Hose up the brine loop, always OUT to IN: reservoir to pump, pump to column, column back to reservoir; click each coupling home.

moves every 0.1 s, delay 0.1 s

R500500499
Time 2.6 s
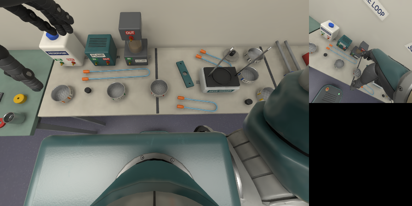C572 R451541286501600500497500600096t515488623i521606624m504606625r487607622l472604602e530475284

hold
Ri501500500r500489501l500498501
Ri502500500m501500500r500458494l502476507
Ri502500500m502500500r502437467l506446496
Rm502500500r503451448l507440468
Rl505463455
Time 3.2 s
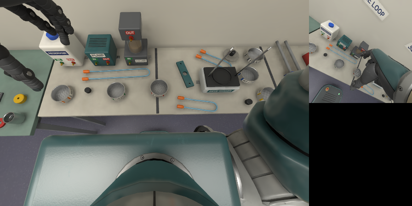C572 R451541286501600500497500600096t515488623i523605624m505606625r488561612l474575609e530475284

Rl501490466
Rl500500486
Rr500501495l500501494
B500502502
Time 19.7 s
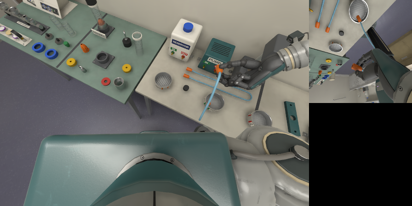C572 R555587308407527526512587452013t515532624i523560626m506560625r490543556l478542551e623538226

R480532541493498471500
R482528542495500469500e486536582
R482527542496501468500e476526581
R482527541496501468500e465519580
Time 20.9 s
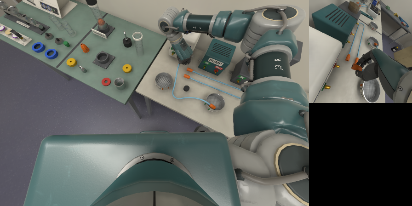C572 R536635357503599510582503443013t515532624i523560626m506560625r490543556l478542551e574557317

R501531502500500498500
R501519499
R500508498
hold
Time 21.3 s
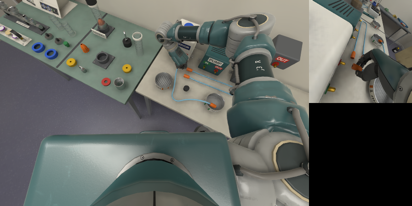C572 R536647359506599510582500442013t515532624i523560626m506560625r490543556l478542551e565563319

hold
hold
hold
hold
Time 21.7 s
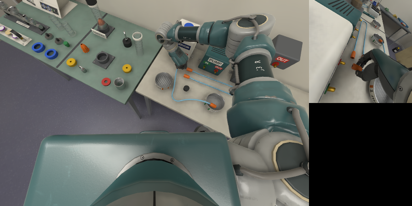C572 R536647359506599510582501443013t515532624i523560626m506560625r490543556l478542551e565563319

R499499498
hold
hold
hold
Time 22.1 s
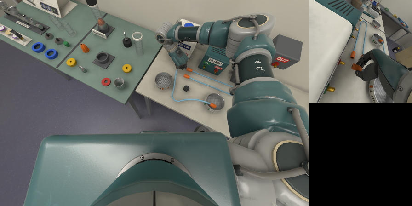C572 R536647359506599510582501443013t515532624i523560626m506560625r490543556l478542551e565563319

hold
R502499503500499499500
R504499508500498499500
R504500510501498499500
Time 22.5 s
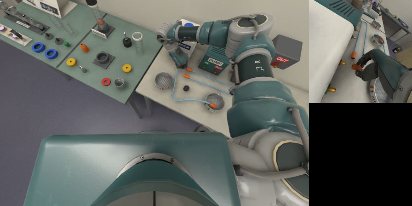C572 R537647360507599510582500443013t515532624i523560626m506560625r490543556l478542551e565563320

R504500510501498499500
R503500507
R502499505
R502499504
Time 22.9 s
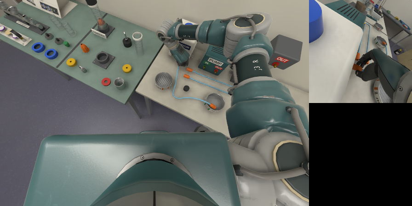C572 R539647364507599511584500445013t515532624i523560626m506560625r490543556l478542551e563563320

R502499505
R502500505
R502500504
hold
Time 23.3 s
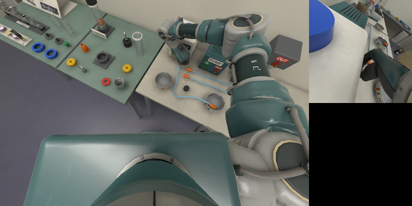C572 R540647367507599511584500445013t514532624i523560626m506560625r490543556l478542551e562563320

hold
hold
hold
R500499502t505529488i498482493m500488494r500500501l500500501
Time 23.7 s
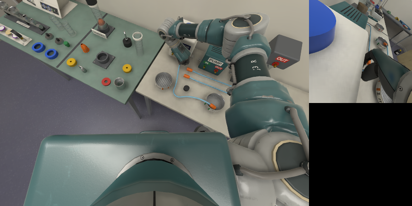C572 R540647367507599511584500445013t514532624i523560626m506560625r490543556l478542551e562563320

R500499504t508545474i496473487m499479488r500499501
R501498504t511554462i494467482m498473483
R501498505
R501498506i493467481r500501499
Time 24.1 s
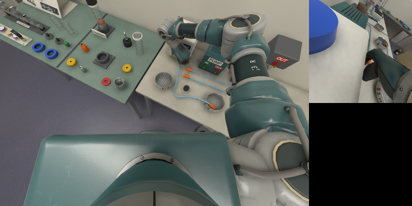C572 R540647368507599510584499445011t513534624i524559626m506560625r490542557l478542551e562563321

R501498507
R501498508l500500499
R501498511
R502498514t511553461i493468482
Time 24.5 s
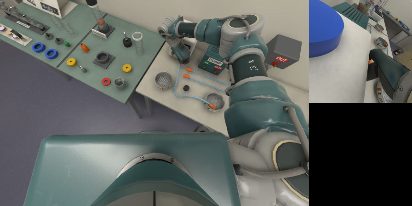C572 R540647369507599509583499445011t513534624i525560626m506561625r490543556l478542551e560564322

R502497516
R503497517
R503497518
R502497515
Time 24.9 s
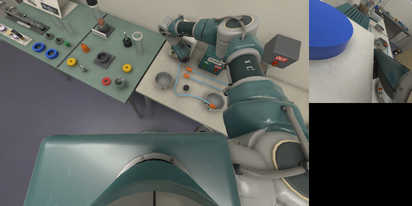C572 R541647372507599508583499444011t512536623i524561626m505563625r490543556l478542551e558565323

R502498513
R501498507
R500499501
R498499496
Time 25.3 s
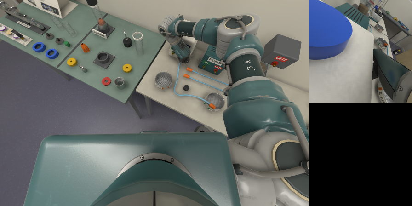C572 R541647371507599509583499444011t513536623i524561626m506562625r490543556l478542551e558565322

R497500492
R497500492
hold
R497499494500499500500
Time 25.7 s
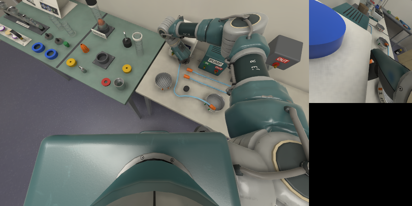C572 R540647368508599511583500445011t515535623i525561626m507561625r490543556l478542551e561563320

hold
Rt506543475i494474488m498479489
R498499496t501516494i498491497m499492497
R499499498t499500500i499501500m499500500
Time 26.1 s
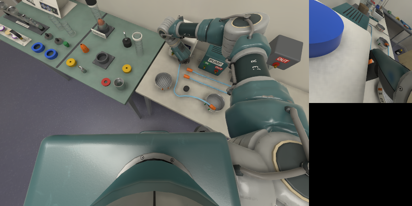C572 R540647368507599511584500445012t516534624i527561626m509561625r490543556l478542551e562563320

Rt499500500i499502500m498501500
R499500498t499500500i499502500m499502500
Rt499499499i499502500m500502500
R499498499t499495499i499505499m500505500r500499501l500499501
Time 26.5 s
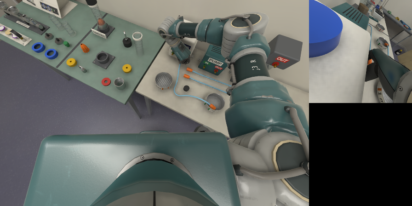C572 R540647368507599511584500446017t515531624i525564627m507563625r490543556l478542551e562563320

R498491497t500489499i499509499m500511500r500500503l501497503
R497481493t500489500i499509499m500511500r500499504l500499504
R498470486500503500500t500493501m500506500r500498507l501499503
R499464479500509500500t500498501i500502500m499500500l501500505e516477498
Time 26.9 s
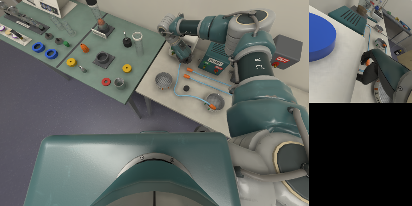C572 R540642366508599511584500445038t515521623i524573625m507574625r490542559l478540554e563561320

R505470469500517499500r500500503e517473497
R511481461500525499500m500499500r500500502l500500504e522476493
R515489458499529499500l500500502e527487489
R516492458499530499500
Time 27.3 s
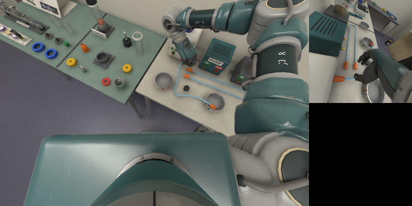C572 R544630353511599509565500424038t515520624i524574626m506573625r490541564l479539559e572550318

R516494458499530499500r500499501
R516494459499531499500
R516495459499531499500
R516495459499530499500
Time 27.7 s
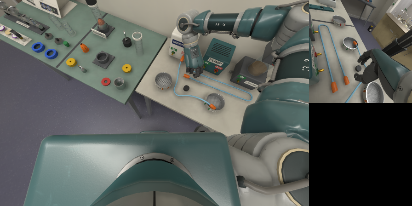C572 R551628335516599502525498403038t515520624i524574626m507573625r490540566l479539559e587548311

R516494459499530500500
R516494459499530500500
R516496459499529499500
R516499461498528499500
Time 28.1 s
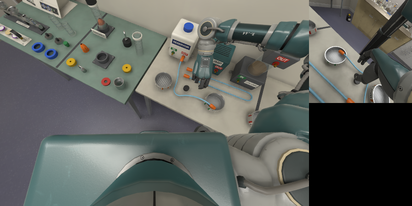C572 R558625317516599494481498402038t515520624i524574626m507573625r490540566l479539559e603549296

R513509467498524500500
R510519475499519500500
R505522486500510500500
R501519495500503500500
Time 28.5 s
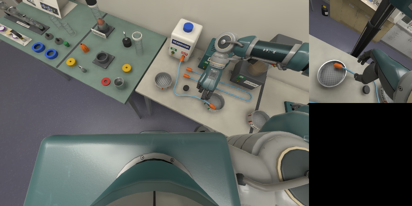C572 R564631305514598488450496413038t515520624i524574626m507573625r490540566l479539559e614551281

R499511499
R499504499
hold
hold
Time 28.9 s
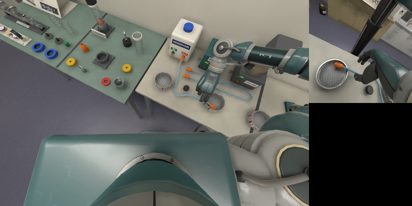C572 R564635304513598488449496414038t515520624i524574626m507573625r490540566l479539559e614552280

R500507500
R500516500
R499522500
R499523500
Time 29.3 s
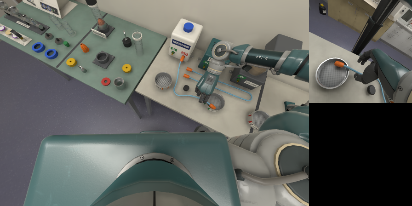C572 R564640304513598488449496414038t515520624i524574626m507573625r490540566l479539559e614554281

R499519500501500500500
R500514499
R499508499
hold
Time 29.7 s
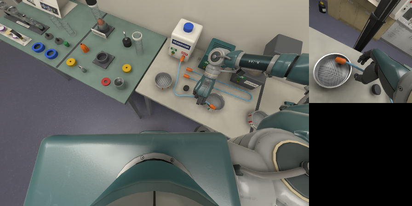C572 R564647305513598488449496414038t515520624i524574626m507573625r490540566l479539559e612557283

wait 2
Rt500505500i500494500m500495500
hold
Rt500505500i500494500m500495500
Rt500504500i500494500m500495500
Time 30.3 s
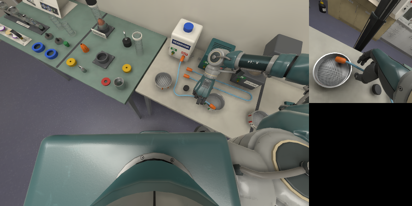C572 R564648305513598488449497414033t515523624i524571626m507571625r490540566l479539559e612557284

Rt500504500i500494500m500495500
Rt500504500i500494500m500495500
Rt500504500i500494500m500495500
Rt500504500i500494500m500495500
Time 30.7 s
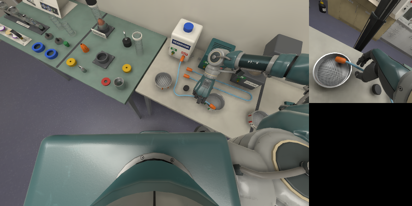C572 R564648305513598488449497414019t515528624i524562626m507564625r490540566l479539559e612557284

Rt500504500i500494500m500495500
Rt500505500i500494500m500495500
Rt500505500i500493500m500495500
Rt500505500i499493499m500495500
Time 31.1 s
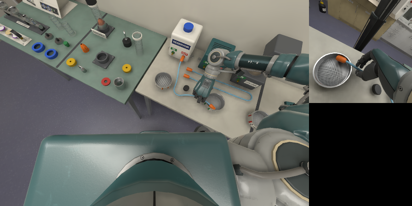C572 R564648305513598488449497414008t515533625i524555626m507557625r490540566l479539559e612557284

Rt500506500i499493499m500494500
Rt500508499m500494499
Rt500504499i499497499m500493499
Rt500510497i498495498m499495497
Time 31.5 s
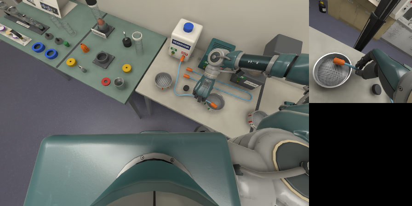C572 R564648305513598488449497414004t515533626i525552626m507554627r490540566l479539559e612557284

Rt500516495i497492497m499493496r500501498l500500498
Rt501522493i497490497m498491495r500500497l501500497
Rr500500497
Rr500500497l501501497
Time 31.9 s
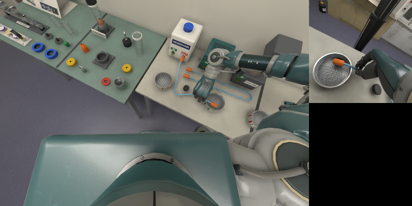C572 R564648305513598488449497414003t515534626i524551626m507553626r490541564l479539558e612557284

Rr500500497
Rr500500497l500500498
Rr500500497l500500498
Rl500500498
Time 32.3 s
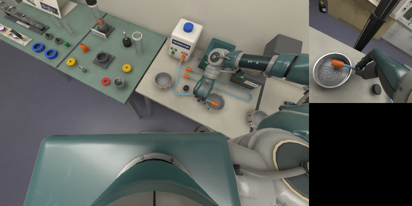C572 R564648305513598488449497414002t515533626i524549625m505552626r490540560l479540555e612557284

Rr500501498l500501498
Rr499501498l500501498
hold
Rr499501499l500501499
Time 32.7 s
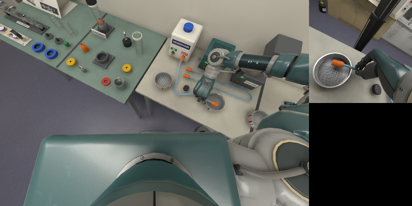C572 R564648305513598488449497414002t515533626i524549625m505552626r490541558l479541552e612557284

hold
R499495499r500502499
R499487499
R496479496500502500500
